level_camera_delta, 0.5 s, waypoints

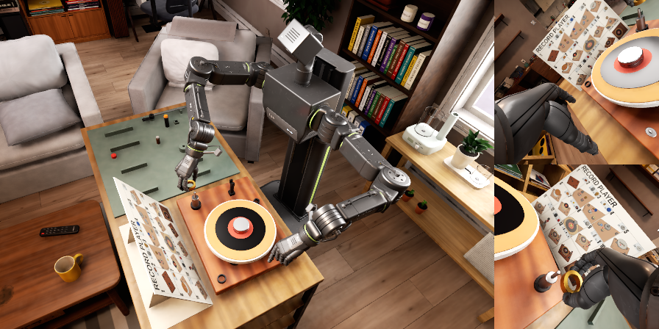R -153 918 759, 0 100 1, -54 1 -84, 36, tips 13 15 104, 21 63 105, 6 63 105, -8 35 47, -18 34 43. L 166 890 469, 0 100 0, 96 0 29, 53, tips 13 6 105, 13 -84 105, 5 -37 62, -8 -33 55, -18 -33 50. Base. Camera 1067, 4 73 69, 100 -6 0

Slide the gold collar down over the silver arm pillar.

R521531480499497500485t501512498i499494499m500494499r500500500l500500500 L500500500500500500499t500500500i499500500m500500500r500500500l501500500 B500500500
